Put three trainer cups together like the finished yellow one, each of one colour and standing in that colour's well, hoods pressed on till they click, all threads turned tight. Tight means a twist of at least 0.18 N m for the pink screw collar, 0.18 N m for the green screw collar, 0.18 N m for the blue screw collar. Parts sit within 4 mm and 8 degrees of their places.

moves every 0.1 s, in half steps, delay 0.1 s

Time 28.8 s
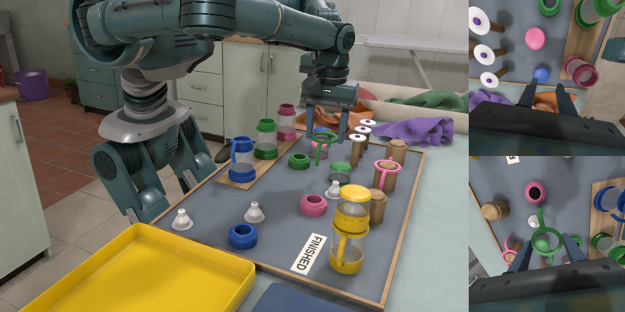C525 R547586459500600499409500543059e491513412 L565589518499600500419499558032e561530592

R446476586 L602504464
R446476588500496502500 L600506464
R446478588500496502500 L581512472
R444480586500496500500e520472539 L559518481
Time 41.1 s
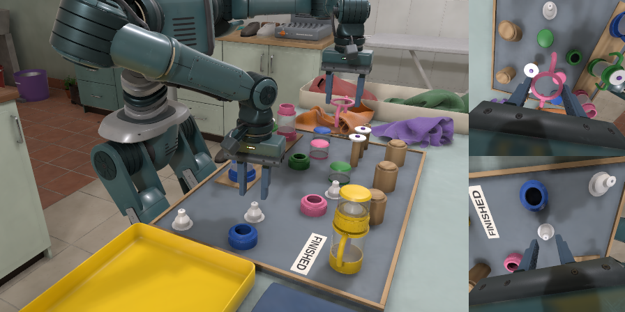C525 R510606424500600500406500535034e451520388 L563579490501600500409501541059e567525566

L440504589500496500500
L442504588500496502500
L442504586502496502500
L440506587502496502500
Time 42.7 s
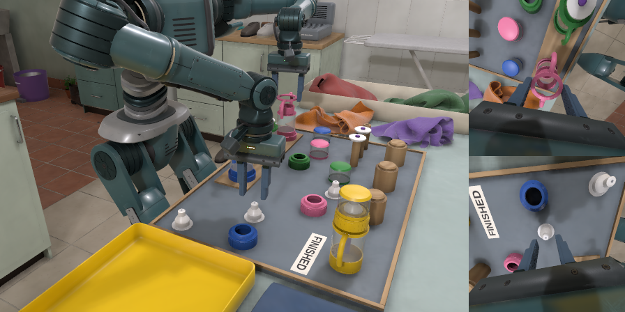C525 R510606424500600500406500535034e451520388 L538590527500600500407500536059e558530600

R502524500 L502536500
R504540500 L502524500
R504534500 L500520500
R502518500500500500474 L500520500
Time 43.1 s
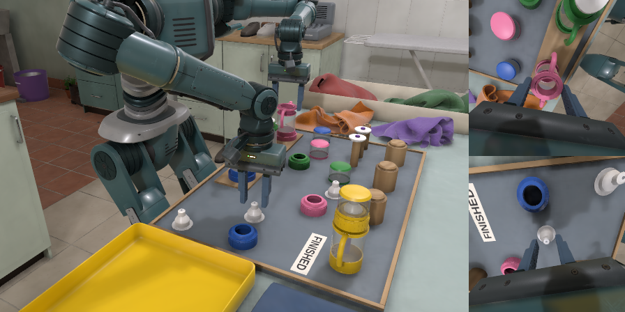C525 R510611425500600500406500535034e453522388 L538596527499600500406499535059e558532600

L500516500
L500510500
hold
L500502500500500500516
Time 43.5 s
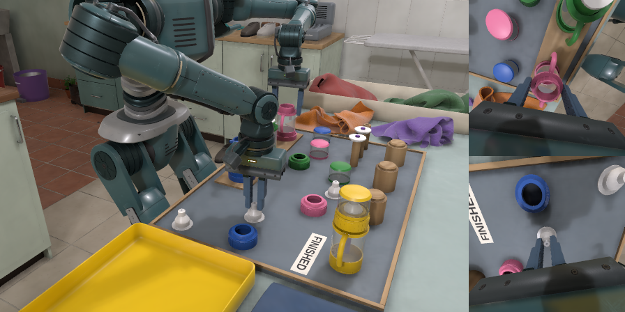C525 R510613425500600500406500535014e454523388 L538599527500600500406500535059e558534600

hold
hold
R500500500500502500504
R500496500500500500500
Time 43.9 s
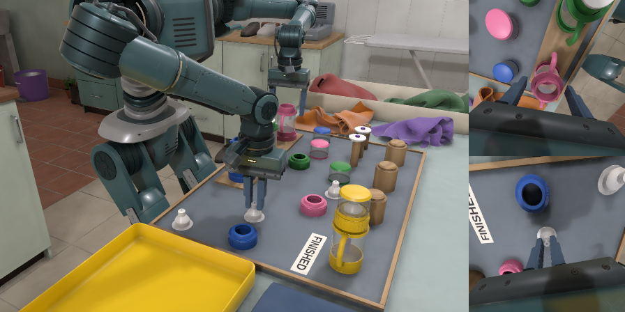C525 R510613425500600500407500536014e454523388 L538599527499600500406500535075e557534600

R500482500500498500500
R500460500500494500500 L500496500
R500432504500486500500e488464501 L498482500
R501410512500478500500 L502468498
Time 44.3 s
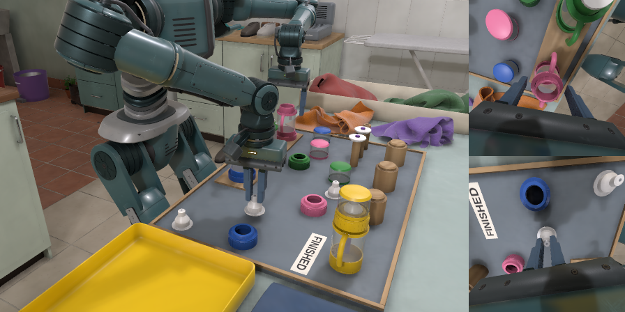C525 R510604425500600500405500531014e452519388 L538598527499600500406499535075e558534600

R507408532500474500500 L521458487
R510416556500474502500 L541456474500500500460
R515438579500474502500 L562472459500500500460
R518456595500474500500e567466529 L576492447500500500461
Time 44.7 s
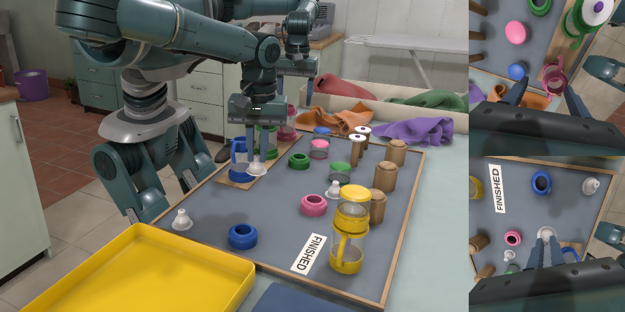C525 R512586436500600500401500511014e456510391 L546589522500600500406500535062e559530596

R520474601500474500500e580472538 L583502444
R517484605502474500500e584478546 L583502444
R517488607502474500500 L585502442
R519486605502474500500 L585504442
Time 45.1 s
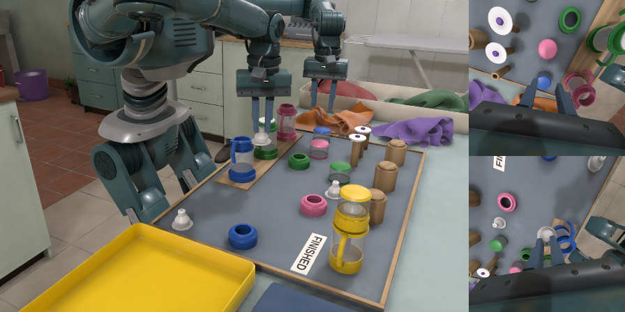C525 R516581459500600499400500491014e474505401 L565590509499600500406499535032e564530585

R519486607502474500500 L585504444
R519488607500474500500 L580506445e511494440
R519488607500472498500 L566512455e509498442
R518490603502474498500e563494579 L548516466
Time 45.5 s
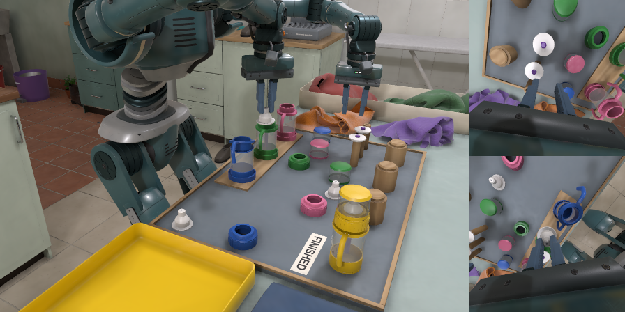C525 R520579483500600499404500471014e491504417 L581591498499600500406499535032e566530572

R514498585502478500500 L525512483
R511506563500484500500 L508508494
R505510532500492500500
R502506510
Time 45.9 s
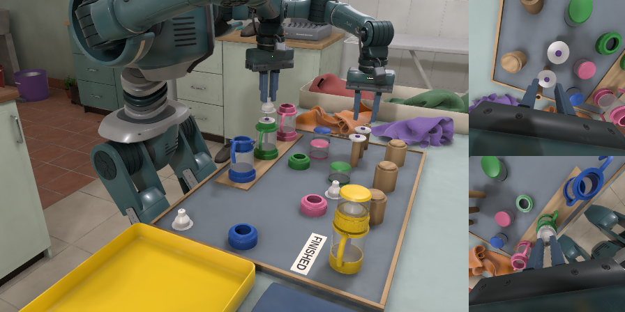C525 R522579497500600499409499459014e499504428 L585593496500600500406500535032e566531569

hold
hold
hold
R500522500500498500500 L500520500
R498540502 L500536498
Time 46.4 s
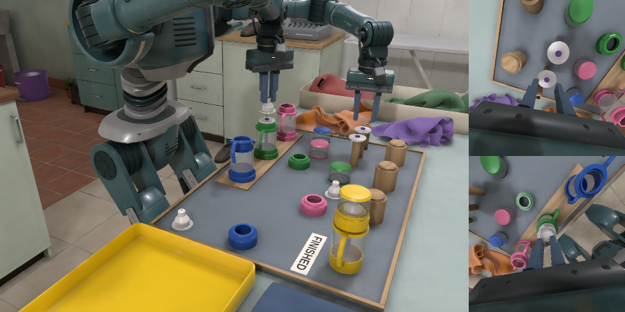C525 R522580497500600500409500459014e500505428 L585593495500600499406500535032e566531569

R498534502 L500532498
R500516500 L500516500
hold
R500504500 L500502500
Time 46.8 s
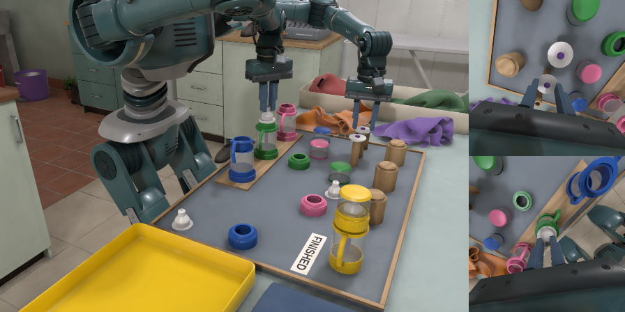C525 R522586497500600500409500459014e501507429 L585599495500600500406500535032e566533568

L502500498500500500475
hold
L500500500
hold
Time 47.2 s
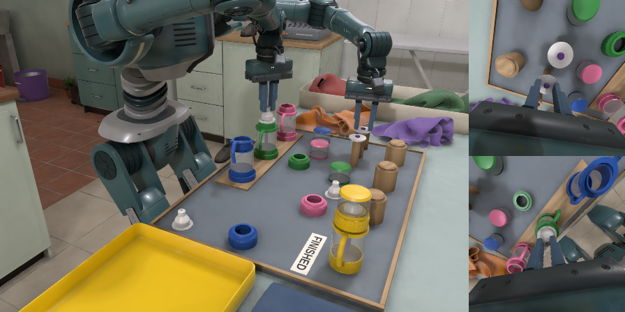C525 R522586497500600500409500459014e501507429 L585599495500600500406500535015e566533568

hold
hold
R500504500500500500516 L500500500500500500496
L500500500500500500504
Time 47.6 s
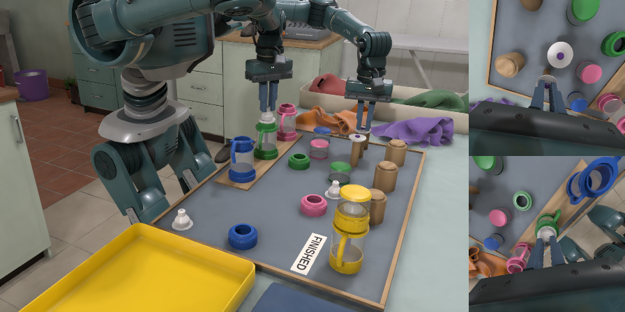C525 R522586497500600500409500459016e501508429 L585599495500600500406500535011e566533568

R500502500
hold
R500496500 L500498500
R500480500 L500484500
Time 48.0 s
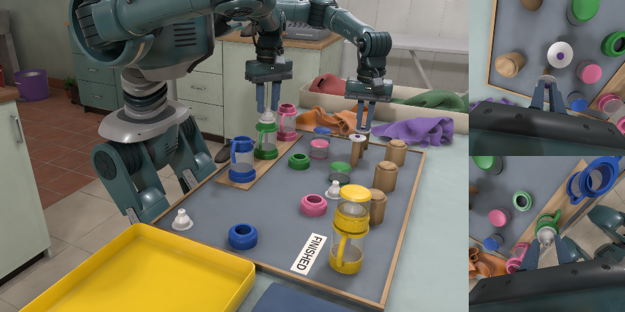C525 R521586497500600500409500459030e501508429 L585599495500600500406500535011e566533568

R498466492500498500504 L500462500
R486476459500486500500 L500434500
R473494425502474500500 L498416502502502500500
R468508405502470500500 L481416511502508500500
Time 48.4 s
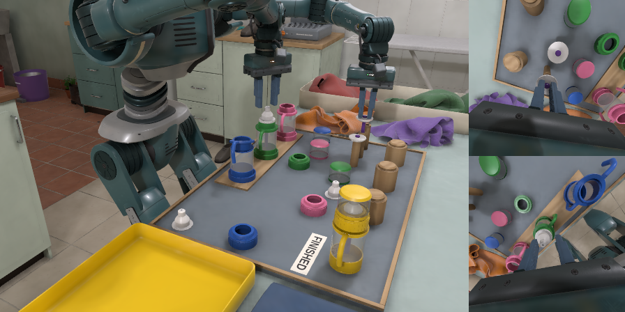C525 R519581489500600500413500450034e495506420 L585586496500600500406500535011e567528569

R464516400500468500500e431506419 L463426524500514500500
R460520402498468500500e425508425 L440452541500520500500
R456520406500468500500e417512428 L424474553500524500500
R452520404500468500500 L415484558502526502500
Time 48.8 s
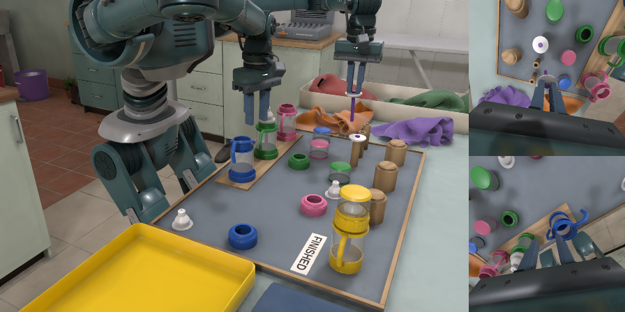C525 R511585467500600501428501431034e478508402 L573574504501600500412501548011e565523579

R450520406498468500500 L413488560502526502500
R446520410498468502500 L413488560500528502500
R442520413500468502500 L415488558500528502500
R438520417500468500500e379520465 L415488558502528500500
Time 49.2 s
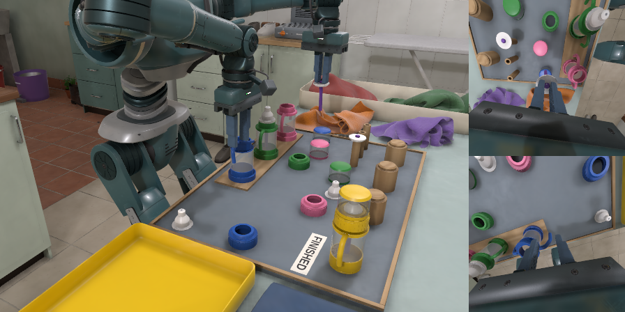C525 R499590447500600501447501415034e455513390 L554571516500600499424501565011e561523592

R433520419498468500500e373520474 L415492556502526500500
R431518421498468500500e370528488 L432520545500520502500
R429520423500468500500 L453548532500516502500
R429530427500468500500 L475562517
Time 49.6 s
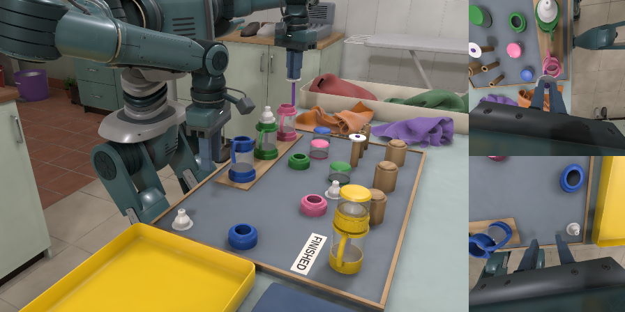C525 R484594429501600501469501405034e425519386 L539575526501600500436501576011e558524599

R433540433498468502500 L492560506
R450550452498472502500 L500540500
R471552473498480500500 L502516498
R489534487498490500500
